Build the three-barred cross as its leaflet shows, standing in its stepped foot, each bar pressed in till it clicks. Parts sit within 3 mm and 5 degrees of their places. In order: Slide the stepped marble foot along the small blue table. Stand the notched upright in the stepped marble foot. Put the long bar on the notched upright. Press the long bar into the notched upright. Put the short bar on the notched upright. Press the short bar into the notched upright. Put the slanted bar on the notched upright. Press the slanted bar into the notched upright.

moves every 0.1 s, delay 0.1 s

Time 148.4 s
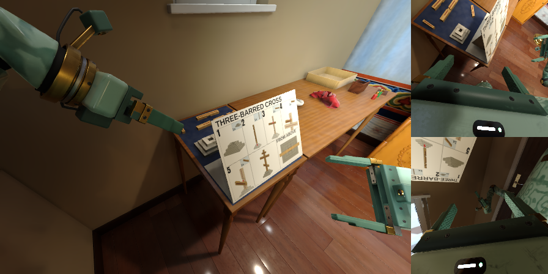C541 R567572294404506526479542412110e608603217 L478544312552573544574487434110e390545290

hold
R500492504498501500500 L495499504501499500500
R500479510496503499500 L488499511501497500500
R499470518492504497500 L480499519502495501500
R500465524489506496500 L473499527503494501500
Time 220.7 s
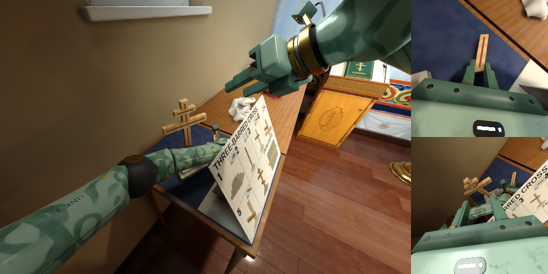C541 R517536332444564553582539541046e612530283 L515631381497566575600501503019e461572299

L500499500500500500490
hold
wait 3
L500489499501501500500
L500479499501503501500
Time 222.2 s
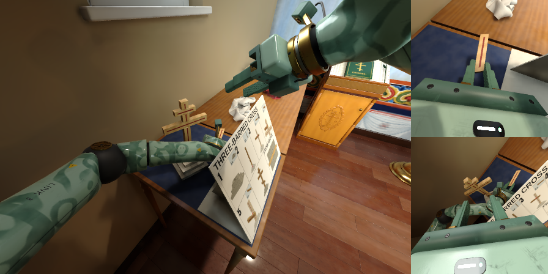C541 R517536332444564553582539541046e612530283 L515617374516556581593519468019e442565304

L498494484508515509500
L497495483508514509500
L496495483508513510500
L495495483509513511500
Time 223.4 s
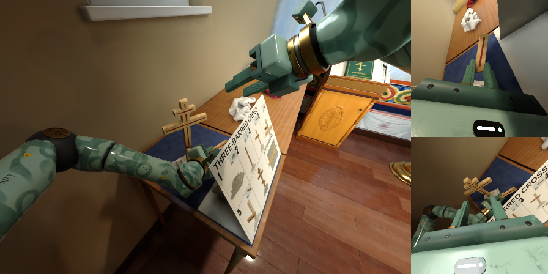C541 R517536332444564553582539541046e612529283 L507610352538538584542573447019e421556304

L484493485510504516500
L484492486509503516500
L483492487509502517500
L482492488509501517500
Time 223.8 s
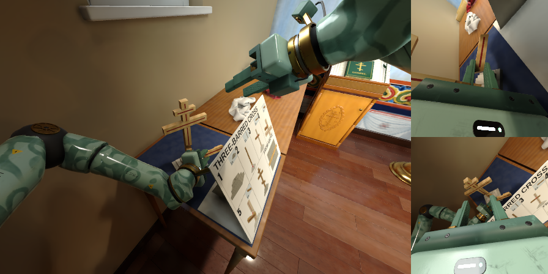C541 R517536332444564553582539541046e612529283 L500607346536535587519588457019e418553304

L482491489508501517500e497490500
L481490490508501517500e497488500
L481490492508500517500
L481490496508500517500
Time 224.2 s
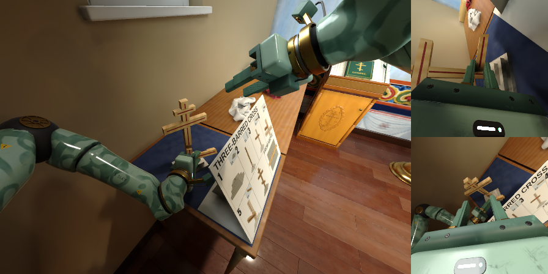C541 R517536332444564553582539541046e612529283 L492604341530532590495595468019e415548304

L480492502507501517500e489492497
L481493508506502514500e485496494
L488496508504501508500
L494498504502500504500
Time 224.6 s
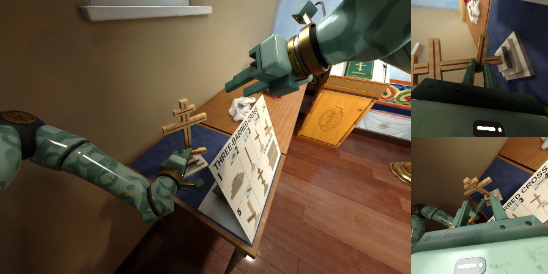C541 R517536332444564553582539541046e612529283 L484600341524529593471593479019e411545302

L499499502
hold
L500500500
hold
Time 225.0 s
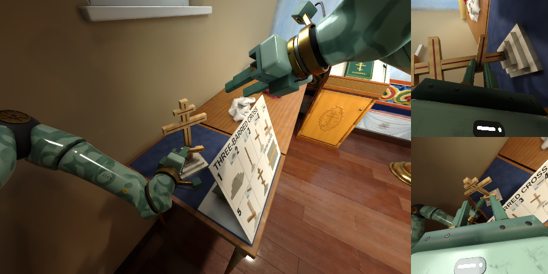C541 R517536332444564553582539541046e612530283 L483600343523528593468593480019e410545302

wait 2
L498499500
L495499501499501499500
L494499501498501499500
L494499501e490500496
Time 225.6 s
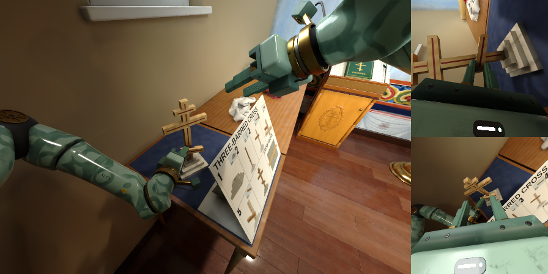C541 R517536332444564553582539541046e612529283 L482600343524528593469593480019e409544302

L495500503499500500500e489505495
L496500504499500499500e492503496
L496499505e494500497
L496499506
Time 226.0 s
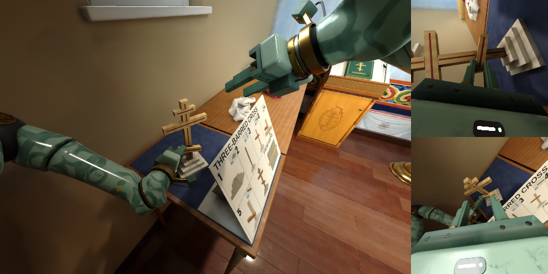C541 R517536332444564553582539541046e612529283 L480600344525530592469593478019e405544300

L496500506499500500500
L496499505
L496499505499500499500
L497499505
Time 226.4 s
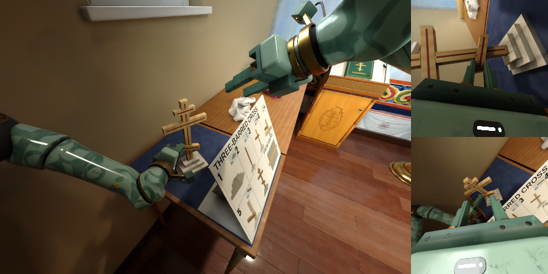C541 R517536332444564553582539541046e612529283 L478600347525531592470592477019e404543299

L499500501501500501500
L501500498503500502500
L501500498503500502500
hold
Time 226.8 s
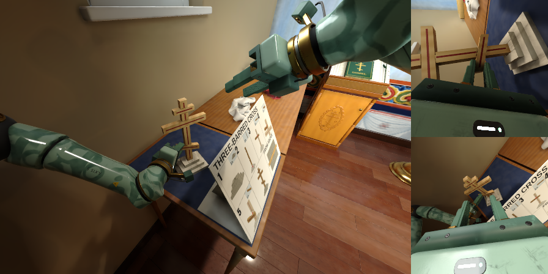C541 R517536332444564553582539541046e612529283 L478600348525530592469593478019e403543299

hold
hold
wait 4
L500500500500500500517
hold
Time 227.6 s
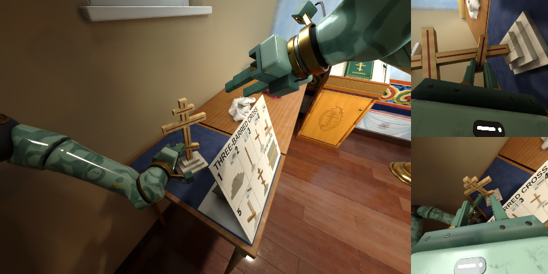C541 R517536332444564553582539541046e612529283 L478600348525529592468593480019e404544299

L500500500
hold
L501499494
L504498485500500499500
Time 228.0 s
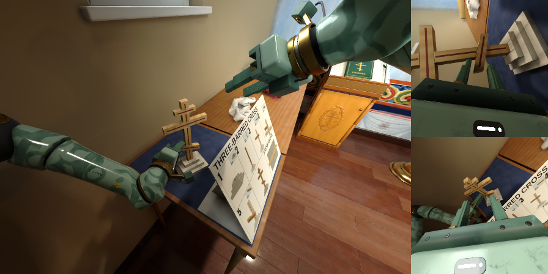C541 R517536332444564553582539541046e612529283 L478600348525529592468593480036e404544299

L508498481498502495500
L511498483495505490500
L512500487494507486500
L512501490493507485500
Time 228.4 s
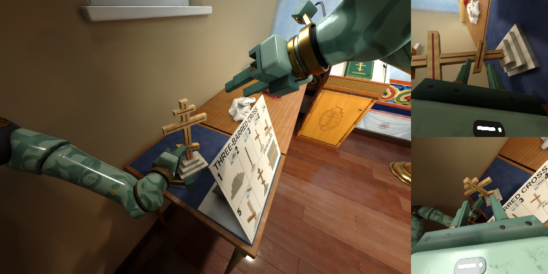C541 R517536332444564553582539541046e612529283 L481600341530530590475594477036e403545299

L512503492492507485510
L512503494491506485500e490504494
L510505495490505485500
L508506496490505486500
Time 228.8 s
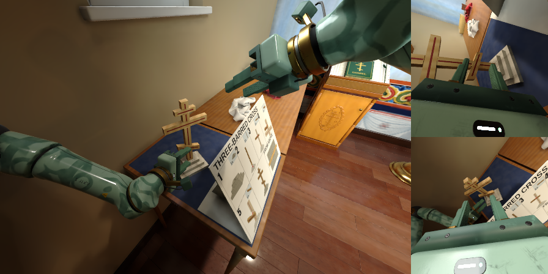C541 R517536332444564553582539541046e612529283 L486601338545532583494594467046e399546296

L507507497489504486500
L505508497488503486500
L503509498488502486500
L501509500489501486500
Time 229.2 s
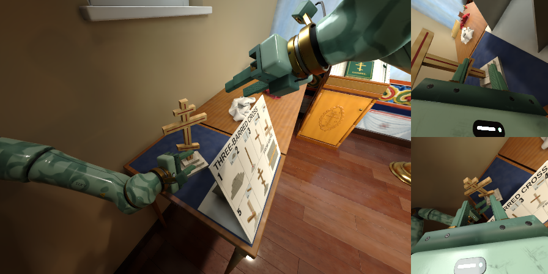C541 R517536332444564553582539541046e612529283 L489604336556534575511587452046e395548294

L499510500488500486500
L497510501488499487500
L495510502488498487500
L494510503488498486500
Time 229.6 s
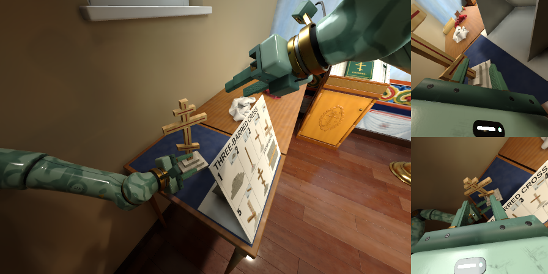C541 R517536332444564553582539541046e612529283 L489608337563535569528573437046e392553290

L493509503489498486500
L491507504489498486500
L489505504490498485500
L488505505490498485500
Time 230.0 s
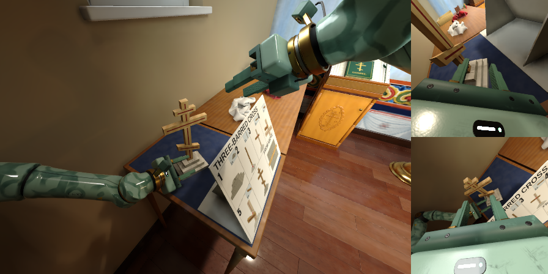C541 R517536332444564553582539541046e612529283 L486612338568533565544553428046e387559285

L488502506491498484500
L488499506492499484500
L489496505493501484500e492522478
L490494506495501486500
